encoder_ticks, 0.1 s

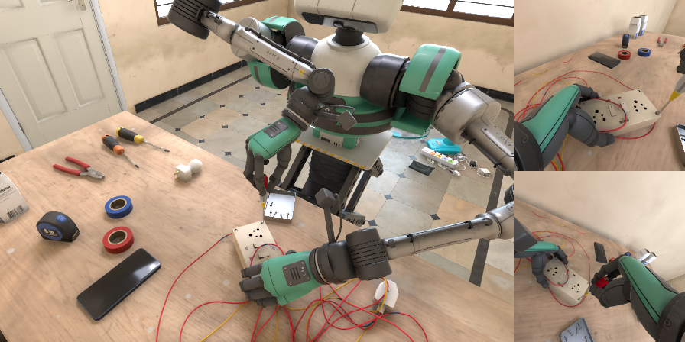R joints 129 12 -103 116 76 -95 127, 423 32 152, 15 0 -99, 90 -42 14, 0, tips 23 41 122, 25 57 126, 4 49 122, -10 41 57, -19 34 62. L joints 81 59 -84 101 109 -40 9, 509 103 28, -27 -49 -83, -87 49 -1, 70, tips 16 -4 125, 22 -88 126, 4 -89 125, -12 -90 121, -28 -85 109. Torso joints 236. Camera 804 295 562, -62 -47 -63, -61 79 1
3512,2190,871,3373,2914,965,3493,0,23,41,122,25,57,126,4,49,122,-10,41,57,-19,34,62,2965,2722,1091,3197,3284,1591,2150,70,16,-4,125,22,-88,126,4,-89,125,-12,-90,121,-28,-85,109,236

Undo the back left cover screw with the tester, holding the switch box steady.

3512,2195,869,3376,2910,970,3486,0,18,62,112,21,40,119,6,43,118,-10,41,57,-18,34,62,2966,2720,1090,3195,3284,1587,2152,55,17,-40,120,21,-69,125,4,-77,124,-12,-86,122,-27,-85,109,236
